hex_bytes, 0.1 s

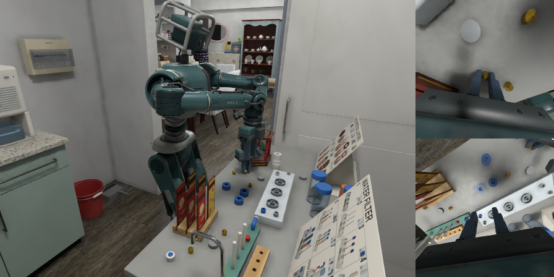R 164 394 831, 0 100 0, 66 0 75, 33. L 199 602 1078, 0 100 0, -94 0 -35, 16. Base. Camera 1436, 0 37 93, 100 -1 0

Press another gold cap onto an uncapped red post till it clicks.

800800800800800800B3A800800800800800800FFF800800800
